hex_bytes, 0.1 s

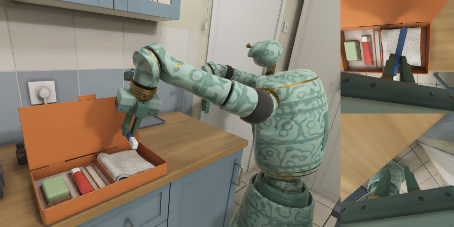R 205 318 1051, 0 100 0, -21 0 98, 30. L -102 240 540, -29 95 16, 89 20 41, 13. Base. Camera 378, 2 32 95, 100 -6 0

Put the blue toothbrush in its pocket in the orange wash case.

800800800800800800BA07D372E8B581D7D8774FEE800800800
